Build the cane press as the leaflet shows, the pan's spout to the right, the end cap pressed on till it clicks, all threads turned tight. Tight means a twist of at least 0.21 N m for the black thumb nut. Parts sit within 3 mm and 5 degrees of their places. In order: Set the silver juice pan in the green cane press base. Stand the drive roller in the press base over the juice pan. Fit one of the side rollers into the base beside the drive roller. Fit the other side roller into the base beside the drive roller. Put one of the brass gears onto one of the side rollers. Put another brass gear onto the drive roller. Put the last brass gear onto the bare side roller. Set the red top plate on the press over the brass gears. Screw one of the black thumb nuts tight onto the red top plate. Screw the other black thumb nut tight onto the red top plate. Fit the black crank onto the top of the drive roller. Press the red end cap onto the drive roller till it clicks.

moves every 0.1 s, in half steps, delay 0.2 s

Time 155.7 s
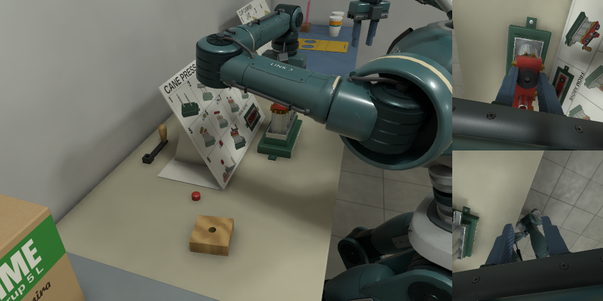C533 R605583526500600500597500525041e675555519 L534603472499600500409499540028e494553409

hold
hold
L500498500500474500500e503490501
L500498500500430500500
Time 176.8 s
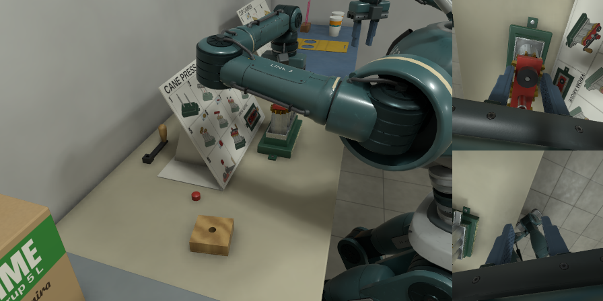C533 R605583526500600500597500525041e675555519 L534604472500600500408500538039e494554409

L500500500500408500500
L500500500500386500500e502486499
L500500500500382500500
L500500500500384500500
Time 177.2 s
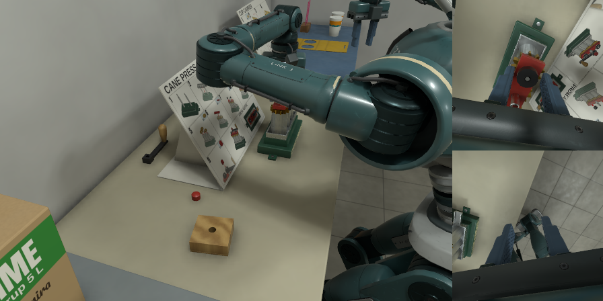C533 R605583526500600500597500525041e675555519 L534604473500600500402500482039e495552409

L502500499498382501500e502488499
L500500500498384501500
L500500500501384502500
L500500500501382502500e504482499
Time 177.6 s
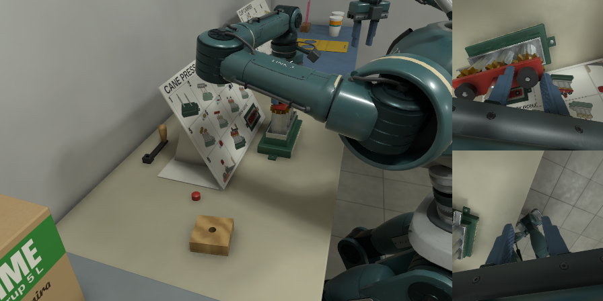C533 R605583526500600500597500525041e675555519 L535604473500600500441500419039e495550409

L500500500500382500500
L500500500500382500500
L500500500498384501500e504482499
L500500500498384501500
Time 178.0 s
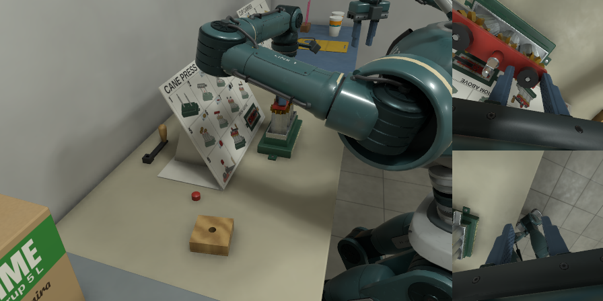C533 R605583526500600500597500525041e675555519 L535604473500600500534500406039e495547408

L500500500500384500500
L500500500500382500500e503484497
L499500498500382500500
L500500500501382502500
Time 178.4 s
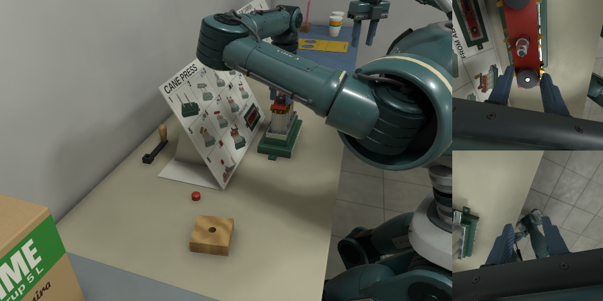C533 R605583526500600500597500525041e675555519 L535604473500600500594500466039e496543408

L500500500499382503500e508476499
L500500500498384501500
L500500500500384500500
L500500500500382500500e507478497
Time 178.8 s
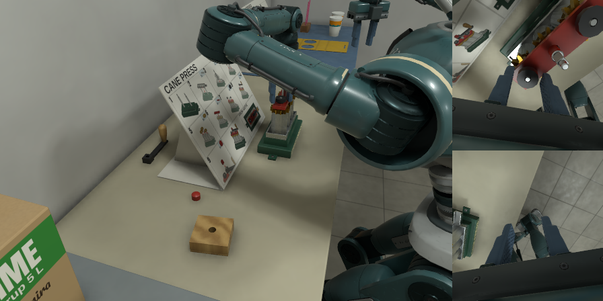C533 R605583526500600500597500525041e675555519 L535604473500600500587500550039e498539408

L500500500501384502500
L500498500501384502500
L500500500500390500478e510476498
L500500500500432500500
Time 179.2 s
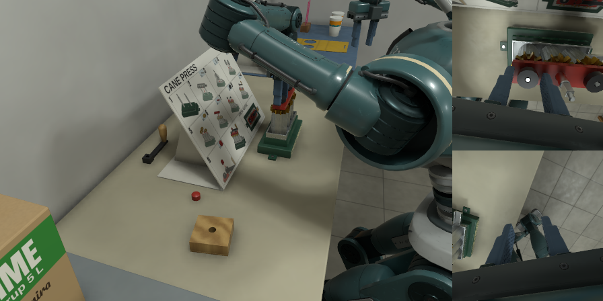C533 R605583526500600500597500525041e675555519 L535604473500600500528500596039e499534408

L500500500500474500500
hold
L502500499500508500500
L502500499500550500500
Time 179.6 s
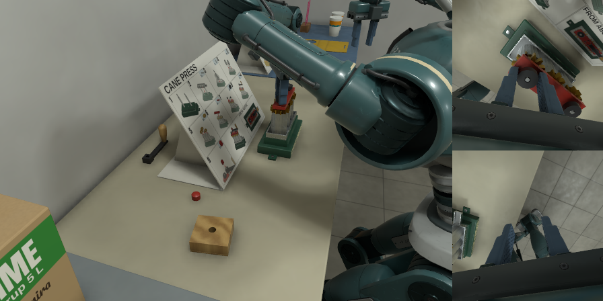C533 R605583526500600500597500525041e675555519 L534604473500600500486500599028e501532408

L502500499499592498500
L502500499499612498500e489524500
L502500499499618498500
L502500499499618498500e492522501
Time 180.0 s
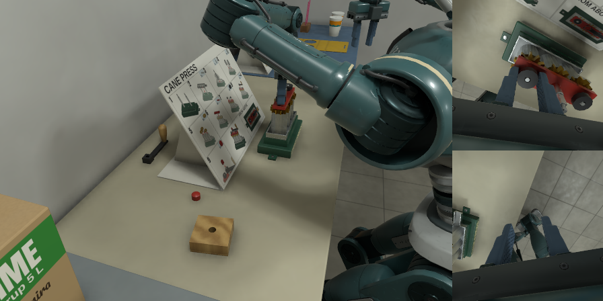C533 R605583526500600500597500525041e675555519 L534604473500600500531500595028e499536408

L502500499499618498500
L501500497499618498500e492520501
L501500497499618498500
L501500497499618498500
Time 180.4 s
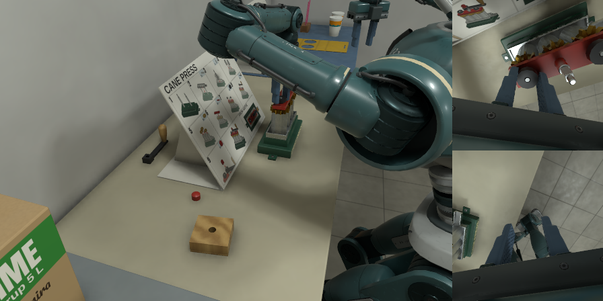C533 R605583526500600500597500525041e675555519 L534604473499600500593501538028e497540408

L499500498499616498500e496516501
L499500498497616499500
L499500498497616499500
L499500498497616499500e496516501
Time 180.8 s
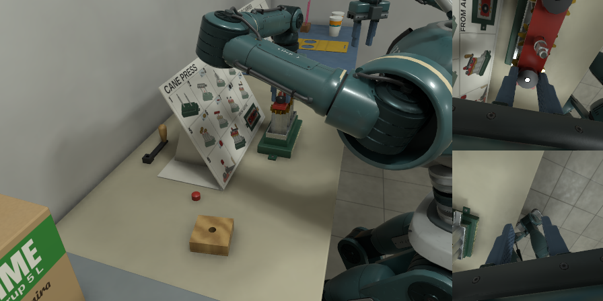C533 R605583526500600500597500525041e675555519 L535604473499600501589501453028e496544408

L499500498499616498500
L499500498497616499500
L499500498497618499500e499512503
L500500500497616499500
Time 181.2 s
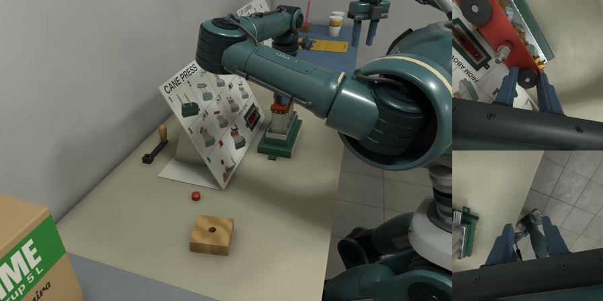C533 R605583526500600500597500525041e675555519 L535604473500600501511501401028e495548408

L500500500497618499500
L500500500500618500500e499510503
L498500501500616500500
L500500500500616500500
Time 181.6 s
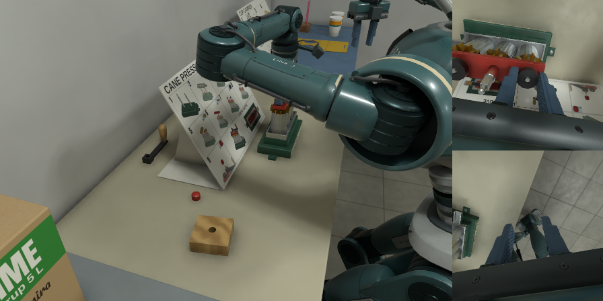C533 R605583526500600500597500525041e675555519 L535604472500600500431500428028e495551409

L500500500500610500500e501506502
L500500500500570500500
hold
hold
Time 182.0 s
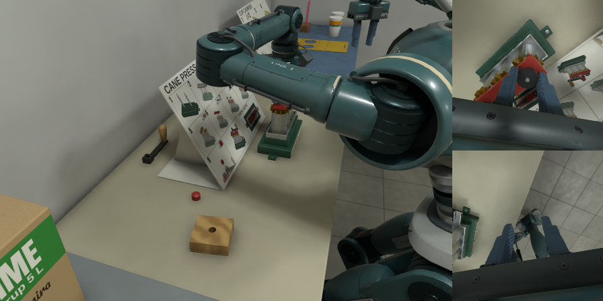C533 R605583526500600500597500525041e675555519 L535604472500600500401500489028e495552409

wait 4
L500502500
hold
hold
L500502500500504500513
hold
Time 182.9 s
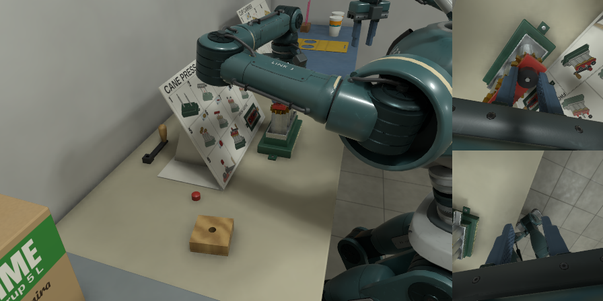C533 R605583526500600500597500525041e675555519 L535604472500600500400500491029e495552409

hold
hold
L499488496499498498503
L494468490499492498500
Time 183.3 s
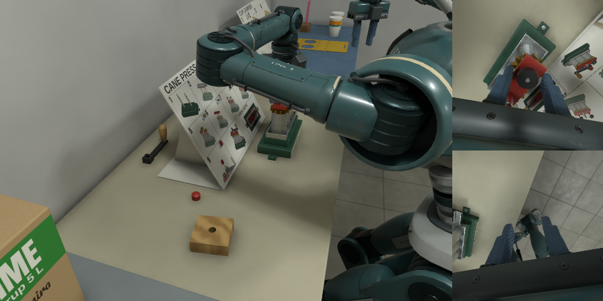C533 R605583526500600500597500525041e675555519 L535604472500600500400500493044e495552409

L482466470499478496500
L470484445496458495500
L461500427495444491500
L457504420494440490500e463506409
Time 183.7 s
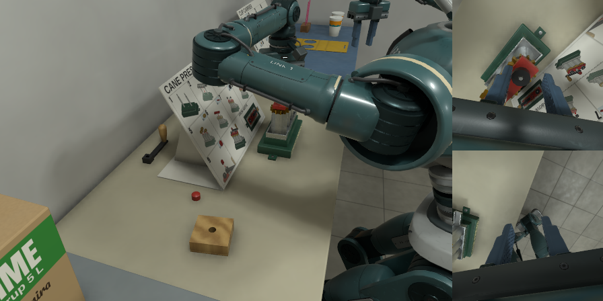C533 R605583526500600500597500525041e675555519 L531599466503600499403502475044e491551402

L456506418494440490500e469504403
L456506418495438491500
L454506419493438492500
L454504419492438490500
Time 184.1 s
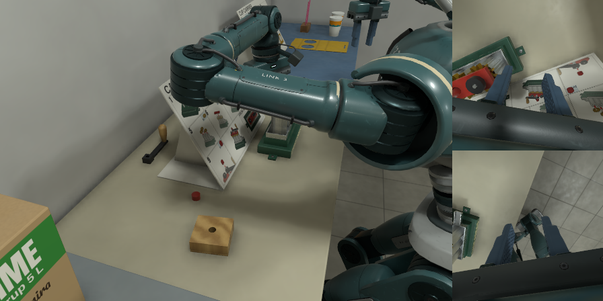C533 R605583526500600500597500525041e675555519 L520600446512599499429508430044e484552381

L455504421494438490500
L457506420494438490500
L457506420494440490500e517510393
L455504421492440490500
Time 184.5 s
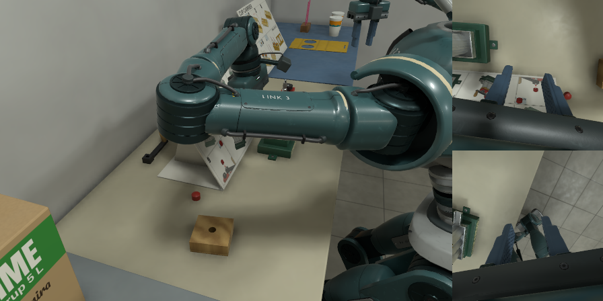C533 R605583526500600500597500525041e675555519 L512601431519598502463509408044e484556357

L454504423493438492500
L453506426495438491500
L446510433495438491500
L438514444496438491500
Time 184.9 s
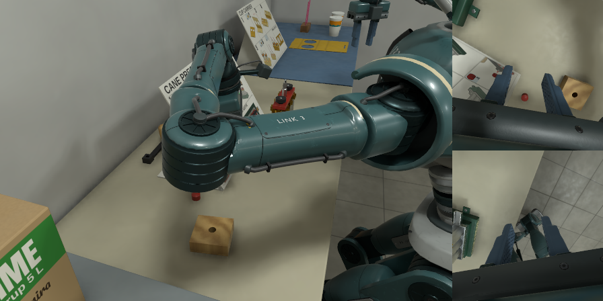C533 R605583526500600500597500525041e675555519 L502602414524597508509506401044e491559335

L427520466496440491500
L413530486499440492500
L404536507502444493500
L400540525502450495500
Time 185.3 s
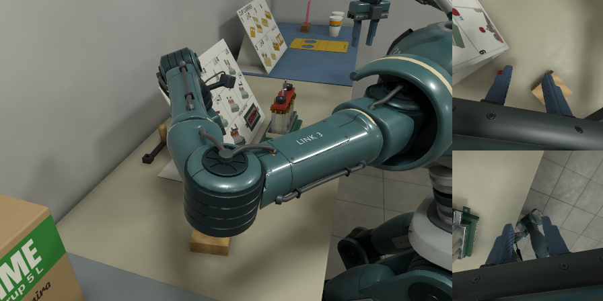C533 R605583526500600500597500525041e675555519 L483608405525595519558501418044e496562325

L402542540505454496500
L403544548505458496500e472500549
L401542550505460496500e469500554
L402542552506460498500e470506561
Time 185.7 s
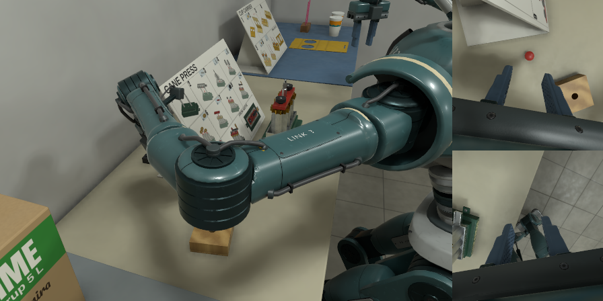C533 R605583526500600500597500525041e675555519 L465616412522593529579500439044e492563332

L410542556504462499500e471510569
L422536564504468499500e475508574
L444528573504476500500
L467520577503484501500
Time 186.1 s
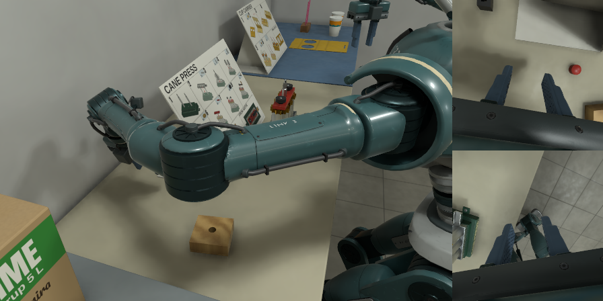C533 R605583526500600500597500525041e675555519 L445625423515592537593499463044e486565347

L488514580501492502500
L501510581
L507506574
L508504565
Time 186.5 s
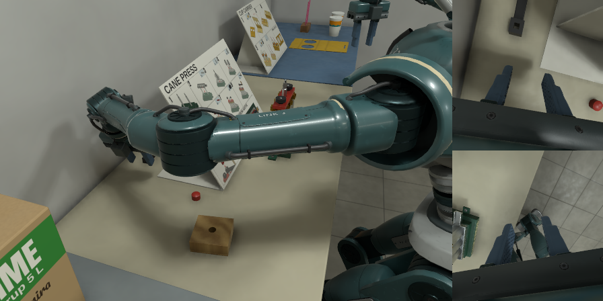C533 R605583526500600500597500525041e675555519 L441628439512592538596500471044e483567362

L505504547
hold
hold
L500500500502500499500
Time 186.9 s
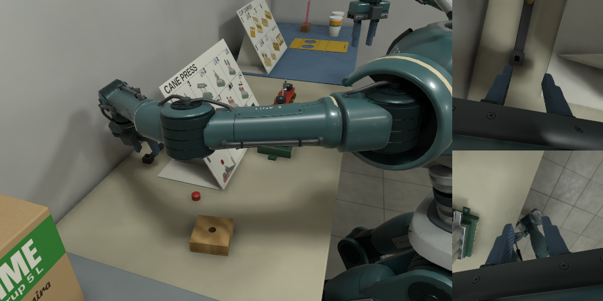C533 R605583526500600500597500525041e675555519 L442629449512592538596500471044e483568371

hold
L500500500
L497506508
L488520526
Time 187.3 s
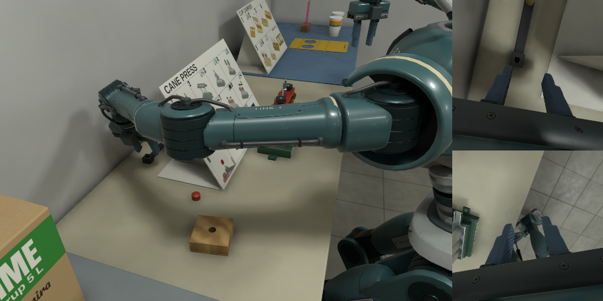C533 R605583526500600500597500525041e675555519 L442629449512591539596500471044e483568370

L486534535500502500500
L489538532
L491536521
L495534510
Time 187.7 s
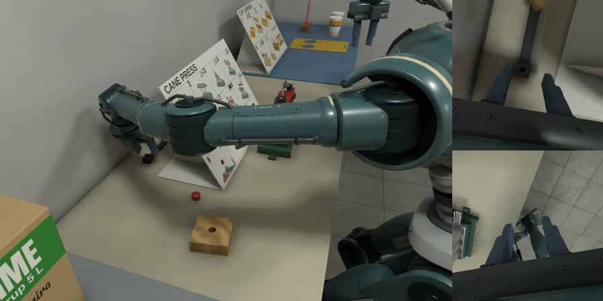C533 R605583526500600500597500525041e675555519 L439636456513591539595500470044e484572380

L499526503
L500512500
L500502500
hold
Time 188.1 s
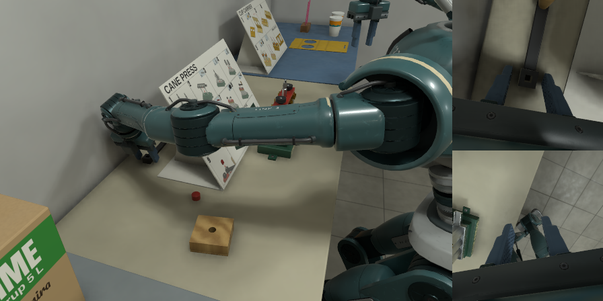C533 R605583526500600500597500525041e675555519 L439641456512591539595500470044e485575383

L500500500500500500468
hold
hold
hold
hold
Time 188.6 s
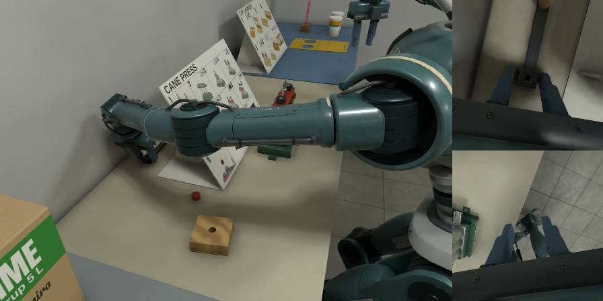C533 R605583526500600500597500525041e675555519 L439641456512591539595500470027e485575383

hold
L502490499e497486497
L503472497
L504450494500500500500
